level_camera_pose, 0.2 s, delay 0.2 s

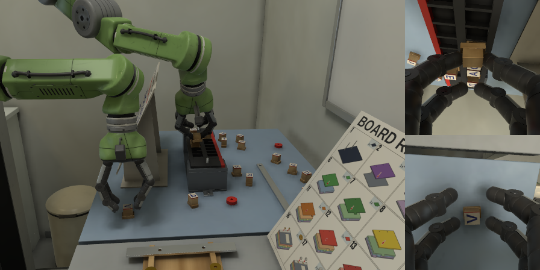R -152 383 613, 3 98 -18, -98 0 -19, 29, tips 18 -22 146, 18 22 147, -18 22 147, -18 -22 147. L -13 312 862, 4 86 50, -99 11 -11, 16, tips 18 16 147, 18 -17 146, -18 -12 145, -18 10 145. Base. Camera 434, 1 36 93, 100 -2 0
R462596403503598482402500481029t500500500i500500500m500500500r500500500 L497578466504586550401511489016t500500500i500500500m500500500r500500500 B500500500

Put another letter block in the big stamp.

R462597404504598481402500480028m500500499 L497580466503586551401510489001t500496499i500504499
